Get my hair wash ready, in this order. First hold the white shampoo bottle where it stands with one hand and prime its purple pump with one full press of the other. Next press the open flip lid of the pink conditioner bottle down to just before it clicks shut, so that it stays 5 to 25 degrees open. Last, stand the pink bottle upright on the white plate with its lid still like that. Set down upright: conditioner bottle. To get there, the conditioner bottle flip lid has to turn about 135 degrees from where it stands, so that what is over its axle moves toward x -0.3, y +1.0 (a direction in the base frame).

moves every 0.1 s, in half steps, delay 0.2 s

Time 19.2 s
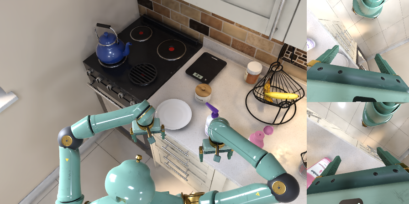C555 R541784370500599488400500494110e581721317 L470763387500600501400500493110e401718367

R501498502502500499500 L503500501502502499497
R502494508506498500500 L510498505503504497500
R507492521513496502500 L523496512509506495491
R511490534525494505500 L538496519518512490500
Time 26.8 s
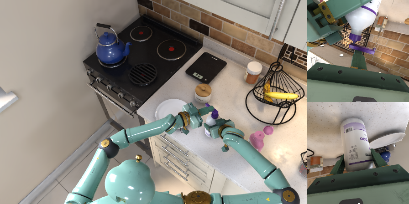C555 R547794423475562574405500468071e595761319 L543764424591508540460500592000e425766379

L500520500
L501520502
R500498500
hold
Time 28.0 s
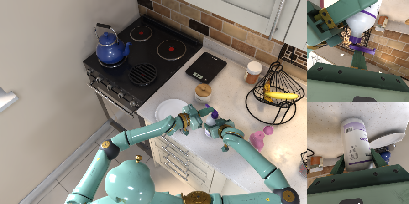C555 R547794423476562574405500468071e595761319 L543765424592506539460500592000e425770379

L495442504
L494454502e494436496
Le496452495
hold
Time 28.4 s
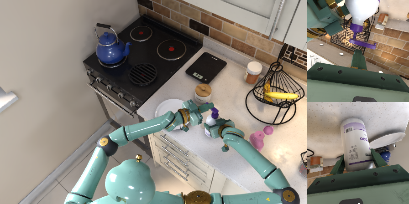C555 R547794423475562574405500468071e595761319 L542756425591508540460500592000e425761379

L499498498501500502500e500470494
R499498498502500499535 L492496501e496462495
L458484514499500504500e465450501
L424476526497500505500e434442504
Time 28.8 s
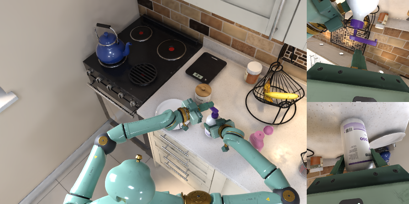C555 R547794423475562574405500468074e595761319 L542755425591509540460500592000e424753378

L404476535496500506500
R499498496 L400484536498500507500
R503492489 L400486536498500507500
R507482477 L400488536496500508500
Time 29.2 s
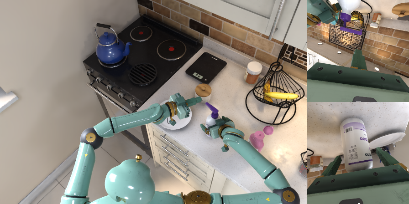C555 R547793423475562575405501468106e595761318 L526751431591513540460500591000e413742378

R514466458498502501500 L400486536496500508500
R520454443496508499500e496470441 L400486536498502507500
R520450439493518498500e492472444 L400486536498502507500
R518454444489528497500 L401488538498500507500
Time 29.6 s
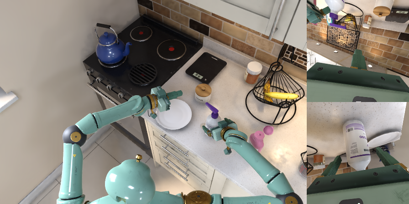C555 R550788416476562575405500470106e595757313 L505748439590518540460500591000e400729375

R516462451486534496500 L401488538496500508500
R514466458486536496500 L405488537496500508500
R514468460488536495500 L412486533
R514470460488536495500 L423488529497500505500
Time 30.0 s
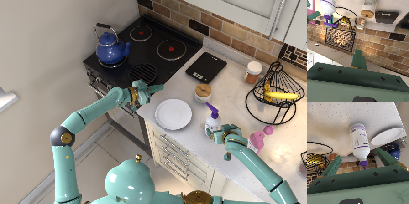C555 R553779405493568573400501490106e593751303 L483746447589523539460500592000e391722370

R512470458486536496500 L444492520
R514468458486536496500 L468496510
R514468458486536496500 L487498504501500502500
R514470458486536496500e466424486 L496498501
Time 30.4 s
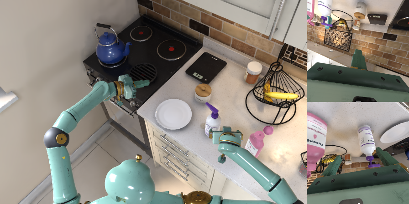C555 R555772396513574566401503516106e592745303 L469744452589526538460500592000e386721368

R514472458489536497500e458422480
R514472460491536497500e450422476
R515476462492536496500e446426477
R516482465494536496503e448438483
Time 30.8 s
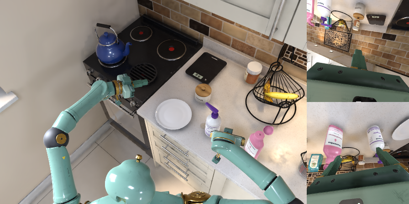C555 R558766387531579553409508541106e585729300 L468744453588526538460500592000e386721368

R520488470498536494500e462456491
R524496477504536494500e479476500
R528510489510532493500e497492511
R532526502516530491500e507502523
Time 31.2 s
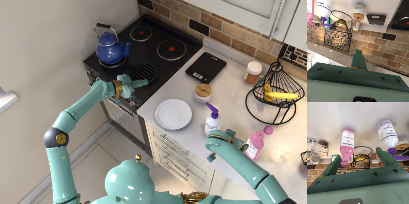C555 R561762380547579541424512564106e575716297 L468744453588526538460500592000e386721368

R535538516522526491500e510504530
R537546524524524490500e508500537
R541548523522526491500e501492548
R544548519520530491500e498490558
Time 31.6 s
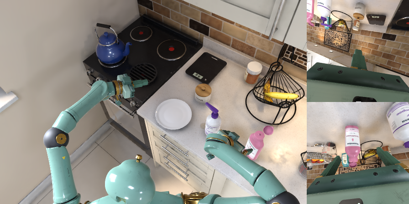C555 R569769382560570539440507580109e575716301 L468744453588526539460500592000e386721368

R544544513513530494500
R540536508505526496500
R529522505502520499500
R518512503500512500500
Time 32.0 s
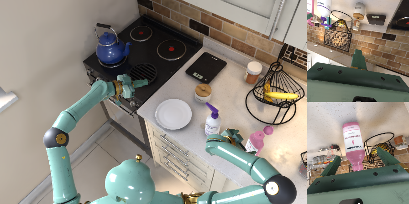C555 R578779386572562532459500591109e575714312 L468744453588526539460500592000e386721368

hold
R502502499
R499500498500500500500
hold
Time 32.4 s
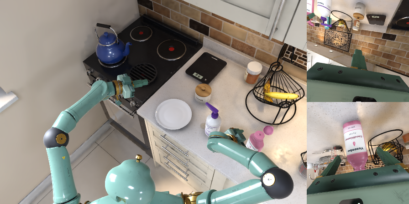C555 R582781387574562526466500594109e574713318 L468744453588526539460500592000e386721368

R500500500
R506502500
R513506500
R522514503
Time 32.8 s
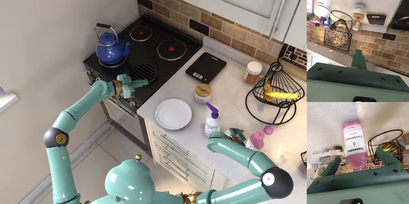C555 R582781387574562526466500594109e574713318 L468744453588526538460500592000e386721368

R532520507
R538522507e528534495
R535520505e527534493
R524514503
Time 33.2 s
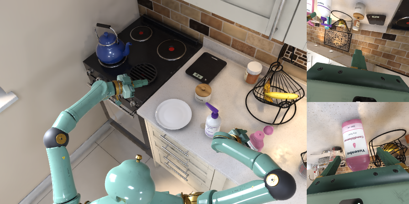C555 R587785388574562526467500594109e577716318 L468744453588526538460500592000e386721368

R513508502
R506504500
hold
hold
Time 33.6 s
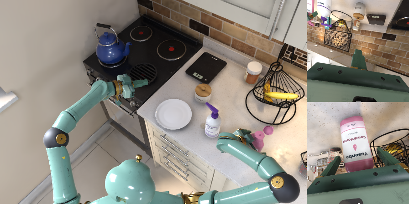C555 R592788388574562526467501594109e581721317 L468744453588526538460500592000e386721368

R499498498500500500460
R500498500500500500460
R500498500500500500460
R499500498500500500460
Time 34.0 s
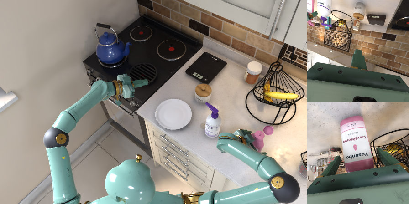C555 R592788388574562526467501594091e581722317 L468744453588526538460500592000e386721368

R499500498500500500490
R499500498500500500490
R499500498500500500490
hold
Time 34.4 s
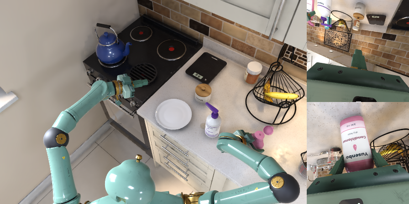C555 R592788388574562526467501594074e581722317 L468744453588526538460500592000e386721368

hold
hold
hold
R500488500
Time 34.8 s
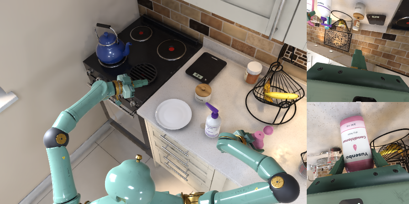C555 R592788388574562526467501594074e581722317 L468744453588526538460500592000e386721368

R500474500
R500448500
R499426498
R497412499e479474467
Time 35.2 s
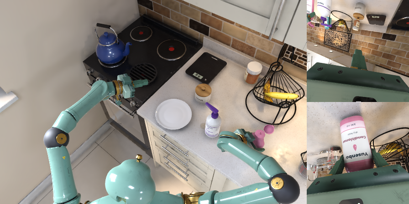C555 R593785389574562526466501594074e580721316 L468744453588526538460500592000e386721368

R494408500501498497500e479476469
R476412504501490497500e490490474
R452418509501482497500e496498480
R426438511502474499500e496498489
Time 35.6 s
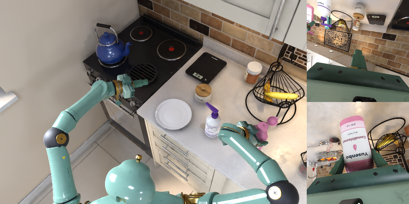C555 R591767389574562527465501594074e576715309 L468744453588526538460500592000e386721368

R408462515500466500500
R398482516500462500500
R395494515500460500500e497494511
R396498517500460500500e500498519
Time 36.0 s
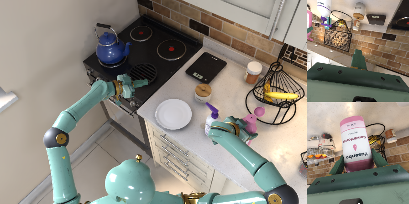C555 R574755392566562542446500584074e575714306 L468744453588526538460500592000e386721368

R397500519500460500500
R399500526501460502500
R401498532503460501500
R405500537502460499500e497496549
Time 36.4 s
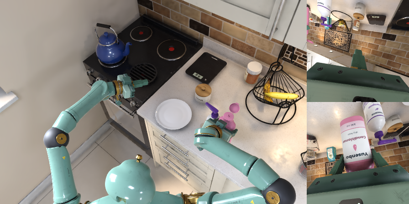C555 R552755396552562559424501565074e573712310 L468744453588526538460500592000e386721368

R407500545500458500500
R410500554501458502500
R415498561501460502500
R419498568501460502500
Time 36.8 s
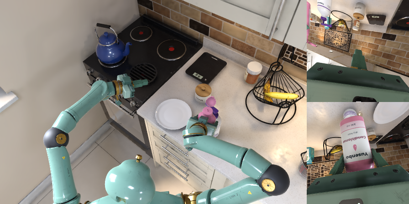C555 R532755405533562572409501541074e571710319 L468744453588526539460500592000e386721368

R423498573501460502500e496516573
R427500580503460501500e495524575
R431500585503460501500
R433502587501458502500 L504504501
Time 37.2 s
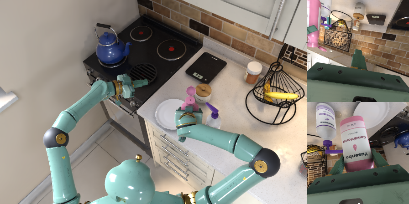C555 R515755420511562577401501513074e568710333 L468744453588526539460500592000e386720368

R435506584501460502500 L511508503
R439520578503460501500 L524520509
R446536568503462501500 L533530512
R465562543503468501500e506552553 L540536514
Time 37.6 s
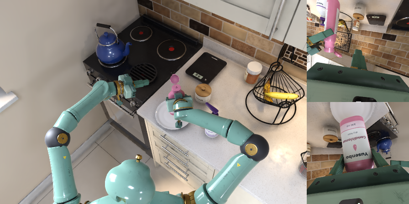C555 R501757439488563577401500484074e564715349 L470745453588526539460500592000e387721369

R483576518503476501500e520554536 L538534513
R494564502501484502500e519542519 L528524508
R499540496500490500500 L516514505
R499518496 L505504503
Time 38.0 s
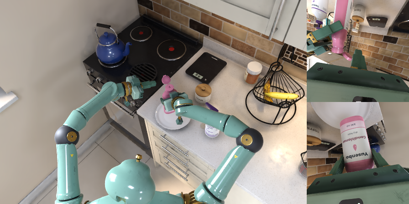C555 R494770447471562573407500463074e564724360 L478753457588526538460500592000e393727373

hold
L501498496
hold
hold
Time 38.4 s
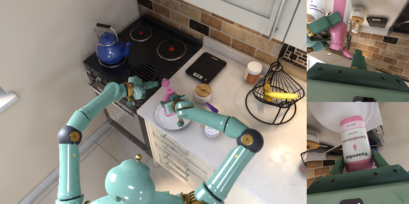C555 R494774447469562572408501460074e566728361 L479754458588526539460500592000e395729375

hold
L506498500
L515498501
L531498505
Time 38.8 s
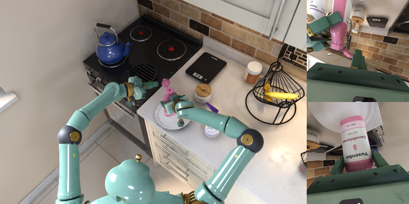C555 R494774447469562572408501460074e566728361 L479754458588526539460500592000e395729375

L538496507
L531486498
L517472488
L508464480
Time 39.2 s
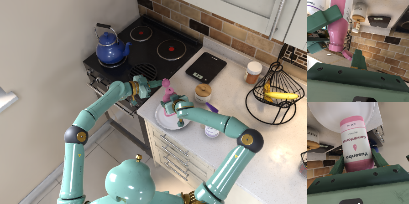C555 R494774447469562572408501461074e566728361 L486754459589527538460500592000e401731375

L510466478
L512466479
L514468479
L514472477
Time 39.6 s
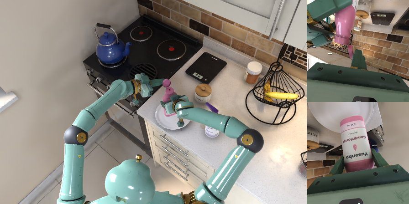C555 R494774447469562572408501461074e566728361 L488747455588526539460500592000e402727373

L515474474
L516486472
L515500470
L510508474
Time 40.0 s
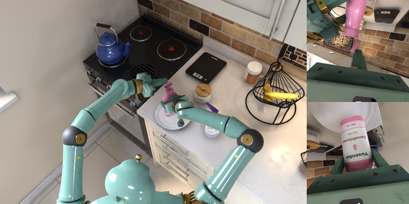C555 R494774447469562572408501461074e566728361 L492741451588526539460500592000e403722370

L508508479500500500500
L505508484
L505508488
L501506491
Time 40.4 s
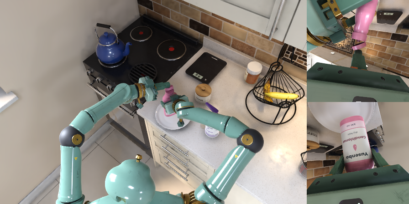C555 R494774447469562572408501460074e566728361 L494743446588526539460500592000e402720368

L502504493
hold
hold
hold
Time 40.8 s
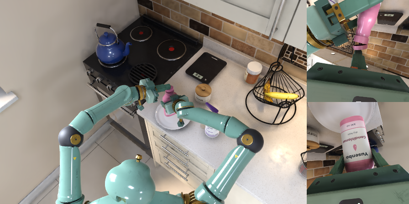C555 R494774447469562572408501461074e566728361 L495744445588526539460500592000e401720368

hold
L497486497
L487474494
L462466487
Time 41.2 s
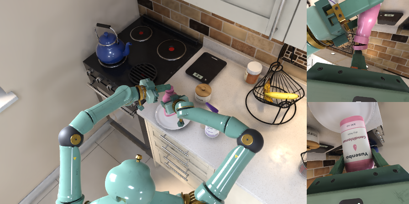C555 R494774447469562572408501461074e566728361 L495744445588526539460500592000e401720368

R499498498 L435464481
R500502500 L417470478
R501506502 L417482478
R504516507 L438490482
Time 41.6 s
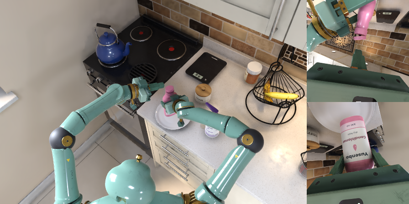C555 R494774447469562572408501460074e566728361 L485737442588526539460500592000e395715365

R506524513 L460494488
R509528514 L483496493
R506528513 L495498497
R505520509
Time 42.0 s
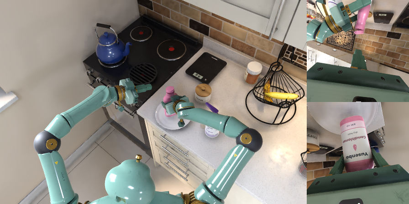C555 R495779450469562572408501460074e566730363 L473736439588526539460500592000e383712360

R504510505
hold
hold
hold
